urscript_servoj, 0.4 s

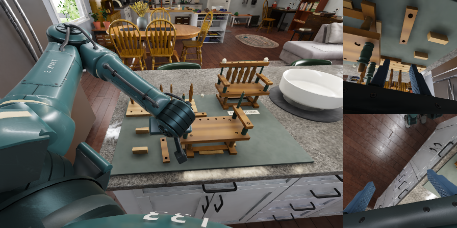R joints 155 63 -117 103 -55 115 -139, 337 -333 407, 0 0 -100, 0 100 0, 110. L joints 107 50 -118 141 60 -101 133, 364 262 137, 41 45 -79, -68 73 6, 41. Torso joints 484. Base. Head 36 41. Camera 98 50 501, 61 44 -65, 59 -81 0
servoj([2.7047, 1.0960, -2.0406, 1.7966, -0.9571, 2.0036, -2.4234]) # right
rq_move(0) # right
servoj([1.8671, 0.8684, -2.0523, 2.4691, 1.0550, -1.7627, 2.3178]) # left
rq_move(159) # left
set_torso([0.484])
set_base([0.000, 0.000, 0.0000])
set_head([0.6265, 0.7138])

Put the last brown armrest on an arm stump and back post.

servoj([1.6496, 0.8063, -2.1681, 2.4578, 0.7698, -1.7704, 2.5356]) # left
